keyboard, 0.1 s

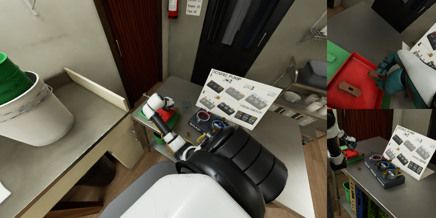R 19 605 511, 5 100 7, 57 -9 81, 11, tips 15 34 123, 23 59 125, 7 60 124, -10 43 56, -22 41 51. Base. Head -40 50. Camera 682, 0 77 64, 100 0 0

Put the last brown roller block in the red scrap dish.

> x11
